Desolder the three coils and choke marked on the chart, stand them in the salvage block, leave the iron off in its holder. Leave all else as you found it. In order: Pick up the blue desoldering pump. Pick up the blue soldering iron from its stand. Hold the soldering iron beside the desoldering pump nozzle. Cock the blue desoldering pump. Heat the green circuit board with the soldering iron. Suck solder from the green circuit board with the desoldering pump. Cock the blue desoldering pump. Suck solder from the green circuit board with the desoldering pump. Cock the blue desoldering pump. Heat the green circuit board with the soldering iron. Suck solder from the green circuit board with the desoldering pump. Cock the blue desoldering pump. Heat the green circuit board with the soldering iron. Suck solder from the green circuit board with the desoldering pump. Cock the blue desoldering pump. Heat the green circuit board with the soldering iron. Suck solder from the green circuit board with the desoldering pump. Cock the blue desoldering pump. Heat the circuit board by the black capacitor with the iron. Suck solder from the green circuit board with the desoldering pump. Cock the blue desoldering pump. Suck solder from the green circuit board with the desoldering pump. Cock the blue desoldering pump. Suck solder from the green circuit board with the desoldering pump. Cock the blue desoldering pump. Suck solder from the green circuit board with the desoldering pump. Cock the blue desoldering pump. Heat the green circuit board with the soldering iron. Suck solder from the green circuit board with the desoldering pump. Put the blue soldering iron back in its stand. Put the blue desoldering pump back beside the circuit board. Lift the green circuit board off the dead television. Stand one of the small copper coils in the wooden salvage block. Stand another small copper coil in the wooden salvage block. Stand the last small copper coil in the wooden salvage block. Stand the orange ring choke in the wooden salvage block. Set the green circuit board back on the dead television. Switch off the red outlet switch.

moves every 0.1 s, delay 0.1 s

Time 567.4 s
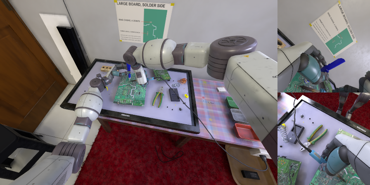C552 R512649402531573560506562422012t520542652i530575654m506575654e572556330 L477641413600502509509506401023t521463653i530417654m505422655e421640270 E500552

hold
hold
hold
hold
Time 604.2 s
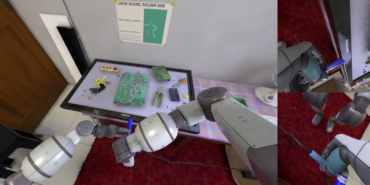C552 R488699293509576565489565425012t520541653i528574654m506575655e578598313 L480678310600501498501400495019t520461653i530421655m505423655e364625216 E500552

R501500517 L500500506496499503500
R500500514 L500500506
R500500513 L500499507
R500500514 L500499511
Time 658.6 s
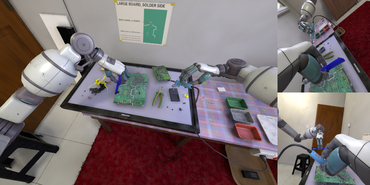C552 R564610354427563474432437539012t520542652i531575654m506576655e656574256 L469615361501599517400499507019t521461653i530420654m506423654e370599283 E500552

R523497498490515510500e507514466
R520498498491514509500e504518466
R518499499492513509500e500523468
R514503503493511507500e496525476
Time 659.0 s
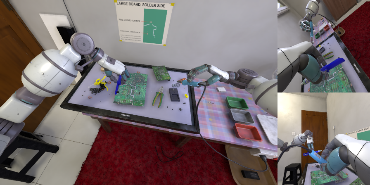C552 R572608354415550483450436559012t520542652i531575654m506576655e658581243 L469615361501599517400499507019t521461653i530420654m506423654e370599283 E500552

R509509508496507505500e491526489
R504512510498503502500e490522499
Re493513502
hold
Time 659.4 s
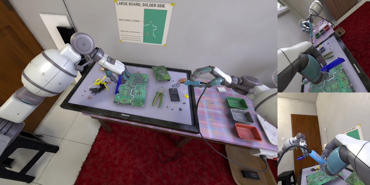C552 R575611357411544487459437566012t520542652i531575654m506576655e655589240 L469614361501599516400499507019t521461653i530420654m506423654e370599283 E500552

hold
hold
Rt507529489
hold
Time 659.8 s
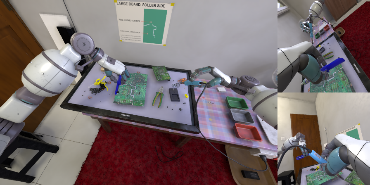C552 R575611357411545487459437566012t520542652i531575654m506576655e655590240 L469615361501599517400499507019t521461653i530420654m506423654e370599283 E500552

hold
hold
hold
hold
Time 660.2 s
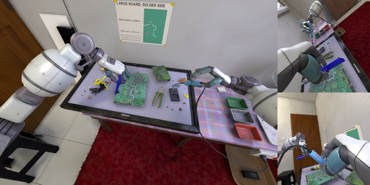C552 R575611357411545487459437566012t520542652i531575654m506576655e655590240 L469615361501599516400499507019t521461653i530420654m506423654e370599283 E500552

hold
hold
hold
hold
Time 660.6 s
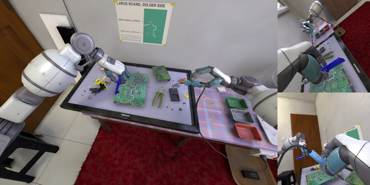C552 R575611357411545487459437566012t520542652i531575654m506576655e655589240 L469615361501599516400499507019t521461653i530420654m506423654e370599283 E500552

hold
hold
hold
hold
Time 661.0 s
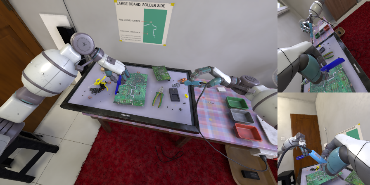C552 R575611357411545487459437566012t520542652i531575654m506576655e655589240 L469615361501599516400499507019t521461653i530420654m506423654e370599283 E500552

R499507504497501499500e496507501
R498514508495501498500e492514503
R498518510496501498500e487520506
R499517511498501498500e486522506
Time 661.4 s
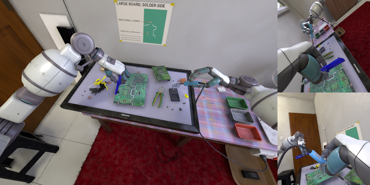C552 R575615359412546486458441569012t520542652i531575654m506576655e652594242 L469615361501599516400499507019t521461653i530420654m506423654e370599283 E500552

R498515511e483524507
R498515512e482525508
R498514512e480524509
R499514511e481522509
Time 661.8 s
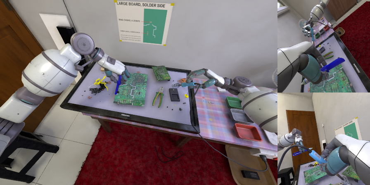C552 R574621363413547486458442570012t520542652i531575654m506576655e645604245 L469615361501599517400499507019t521461653i530420654m506423654e370599283 E500552

R499509507e487514505
hold
hold
hold
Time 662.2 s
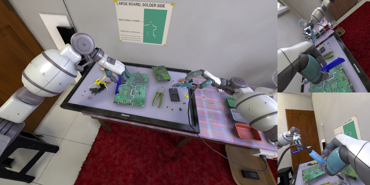C552 R574625366413547486458442570012t520542652i531575654m506576655e642608246 L469615361501599516400499507019t521461653i530420654m506423654e370599283 E500552

hold
R499509508
R498518515
R497523518
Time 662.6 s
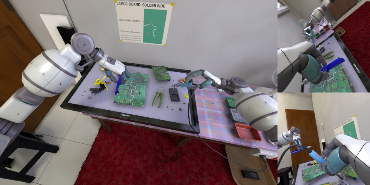C552 R574627368413547486458442570012t520542652i531575654m506576655e639610249 L469615361501599517400499507019t521461653i530420654m506423654e370599283 E500552

R498522517499500500500
R498517514
R498512510
R499506506
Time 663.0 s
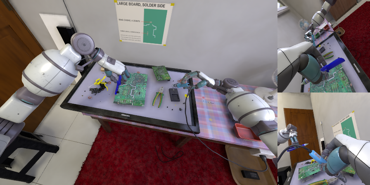C552 R573635374412546486458442570012t520542652i531575654m506576655e633613255 L469615361500599516400499507019t521461653i530420654m506423654e370599283 E500552

hold
R500500500
hold
hold
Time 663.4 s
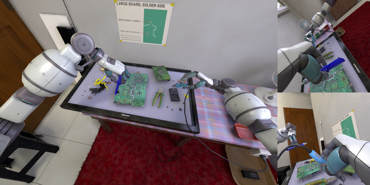C552 R572636375413547486458443570012t520542652i531575654m506576655e633613256 L469615361501599516400499507019t521461653i530420654m506423654e370599283 E500552

hold
Rt505518494i499488496m500494497
R500500500t501503499i500498499m500499499
Rt500499500i500501500m500501500
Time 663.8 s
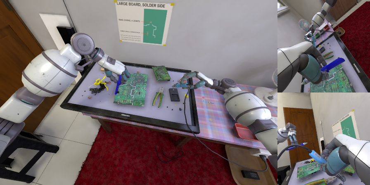C552 R572636375413547486458443570013t520542653i531575654m506576655e633613256 L469615361501599516400499507019t521461653i530420654m506423654e370599283 E500552

hold
Rt501500500i500501500m500501500
Rt501496500i500504500m500503500
Rt501493500i500507500m500506500
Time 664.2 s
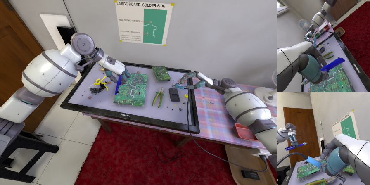C552 R572636375413547486458443570016t520541652i531576654m506577655e633613256 L469615361501599516400499507019t521461653i530420654m506423654e370599283 E500552

Rt501490501i499510501m500508500
Rt500489501i499511501m500510500
Rt500489500i500511500m500510500
Rt500490500i500510500m500510500
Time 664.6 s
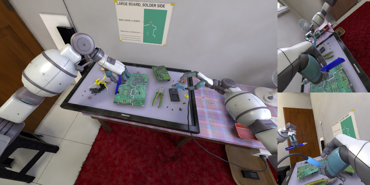C552 R572636375413546486458443570039t521529653i530589655m506588655e633613256 L469615361501599516400499507019t521461653i530420654m506423654e370599283 E500552

Ri500506500
Ri500502500
hold
hold
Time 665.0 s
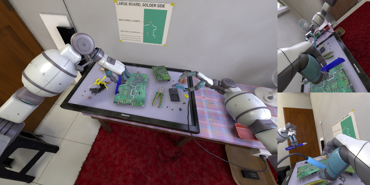C552 R572636375413546486458443570054t521521653i530596655m506596655e633613256 L469615361501599516400499507019t521461653i530420654m506423654e370599283 E500552

hold
R511494502
R522487504e509489504
R529479505
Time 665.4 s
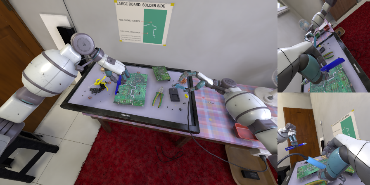C552 R575634375413546486458443570055t521521653i530596655m506596655e634611257 L469615361501599516400499507019t521461653i530420654m506423654e370599283 E500552

R528474504
R523466505
R518460507
R511455509e511481507
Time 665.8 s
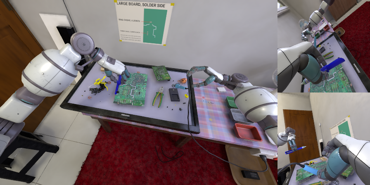C552 R584625377413546486458443570055t521521653i530596655m506596655e637607258 L469614361501599517400499507019t521461653i530420654m506423654e370599283 E500552

R505452511e510480509
R503450511e509480510
R502450511e507482511
R502451511e506482511
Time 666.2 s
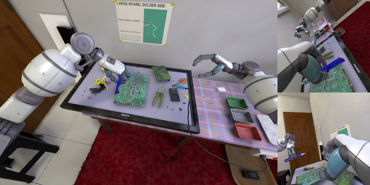C552 R588604381413547486458443570055t521521653i530596655m506596655e642597262 L469615361501599516400499507019t521461653i530420654m506423654e370599283 E500552

R500454510499500500500e505483511
R490470506493499500500e503487509
R479488501486498501500e502492507
R472500499482498501500e501494505
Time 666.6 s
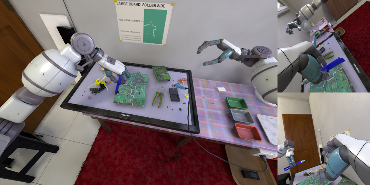C552 R586588384413546482457447573055t521521653i530596655m506596655e644592266 L469615361501599516400499507019t521461653i530420654m506423654e370599283 E500552

R472502498481498500500
R473500499481499500500
R472501498480499499500
R471501498480500499500
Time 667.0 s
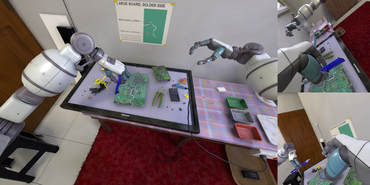C552 R574588383413539468455469584055t521521653i530596655m506596655e643589269 L469615361500599516400499507019t521461653i530420654m506423654e370599283 E500552

R471500499481500499500
R471501499481500499500
R471501499481501499500e501491506
R471502498481501498500
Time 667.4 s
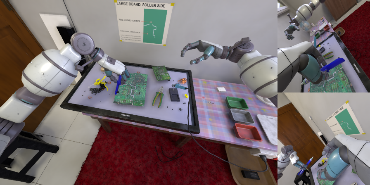C552 R562588382414530458454493589055t521521653i530596655m506596655e643587272 L469615361500599516400499507019t521461653i530420654m506423654e370599283 E500552

R471501498481502498500
R470501499481502497500
R470501499481503497500
R470500499482503497500
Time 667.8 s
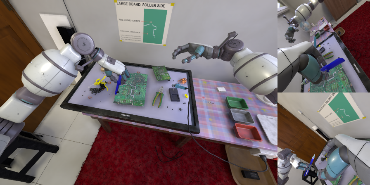C552 R552589381414522454456516589055t521521653i530596655m506596655e643585274 L469615361500599516400499507019t521461653i530420654m506423654e370599283 E500552

R470501499482504497500
R470501499481504497500e498490510
R470501499481504497500e498489510
R469500498482505497500e498489511
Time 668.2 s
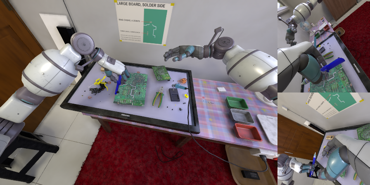C552 R538589381412511453462543582055t521521653i530596655m506596655e641581279 L469615361500599516400499507019t521461653i530420654m506423654e370599283 E500552

R469501498482505496500
R469503498482506496500
R470505499482507496500
R469510498483507496500
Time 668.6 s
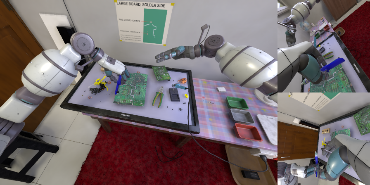C552 R526589380409504458470565570055t521521653i530596655m506596655e639577283 L469614361500599516400499507019t521461653i530420654m506423654e370599283 E500552

R470514498483507496500
R469518498483508496500
R470518498483509496500e493494511
R470518497483509497500e493493511 Lm500506498
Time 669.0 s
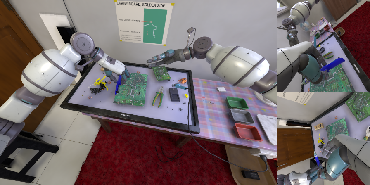C552 R515594380406500466480580557055t521521653i530596655m506596655e637577287 L469614361500599516400499507019t521461653i530420654m506423654e370599283 E500552

R471519497483510496500e492495511
R470521497484510496500e491497512
R470521496484510496500
R471521496484511497500
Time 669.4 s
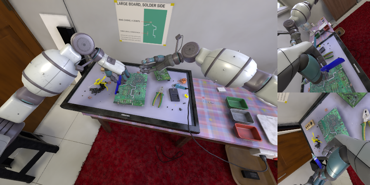C552 R501603380402498481491593537055t521521653i530596655m506596655e632575293 L469615361500599516400499507019t521461653i530420654m506423655e370599283 E500552

R472520496485512497500
R471520495485512497500
R474519495486512498500
R483513497491508499500
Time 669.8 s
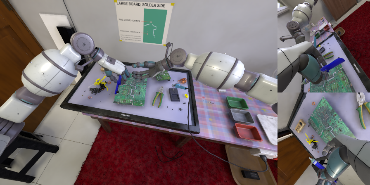C552 R490611379400499498499599517055t521521653i530596655m506596655e628575297 L469614361500599516400499507019t521461653i530420654m506423655e370599283 E500552

R493506498496503499500
hold
hold
hold
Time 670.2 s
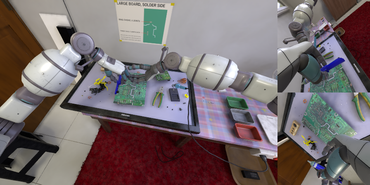C552 R487613378400500503500599511055t521521653i530596655m506596655e627575298 L469614361501599516400499507019t521461653i530420654m506423655e370599283 E500552

R488500501501501500500t500505500i500497500m500496500e494497506
R477500501501502500500t500506500i500493500m500493500e488497512
R470499500t500506500i500490500m500490500e484499514
R473501500500502500500t500504500i500495500m500495500e485501512
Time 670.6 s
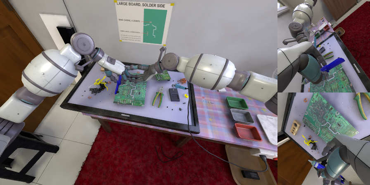C552 R481613379400499504500599512045t521525653i530591655m506590655e623574302 L469615361500599516400499507019t521461653i530420654m506423655e370599283 E500552

R480500500t500504500i500495500m500496500e487499510
R486500500t500504500
Rt500502500i500498500
R497500500t501509498i500494499m500496499
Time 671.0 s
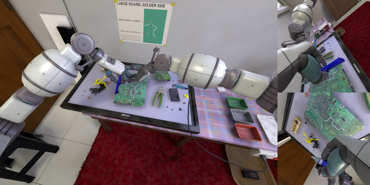C552 R473614379400499506500599512034t521530653i530584655m506585655e619574305 L469615361501599516400499507019t521461653i530420654m506423655e370599283 E500552

Rt500501500i500499500m500499500
Ri500501500
hold
Rt500502500i500497500m500497500
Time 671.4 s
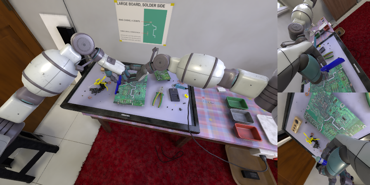C552 R473614379400499506500599512031t521532653i530583654m506584655e619574305 L469615361501599516400499507019t521461653i530420654m506423655e370599283 E500552

Rt500505500m500495500
Rt500505500i500496500m500495500
Rt500504500i500496500m500495500
Rt500504500i500496500m500495500
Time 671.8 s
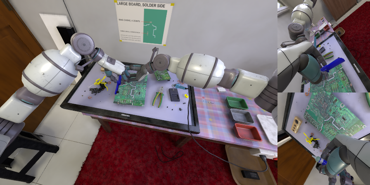C552 R473614379400499506500599512022t522536653i530579654m506579655e619574305 L469615361501599516400499507019t521461653i530420654m506423655e370599283 E500552

Rt500504500i500495500m500495500
Rt500499500i500495500m500500499
Rt500502500i500499500m500498499
Rt501513497i500495498m500495498
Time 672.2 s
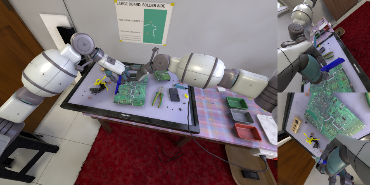C552 R473614379400499506500599512018t522537654i530575655m506576655e619574305 L469615361501599517400499507019t521461653i530420654m506423655e370599283 E500552

Rt502524492i499488495m500492497
Rt503530489i499482493m500489496
hold
Rm500488495
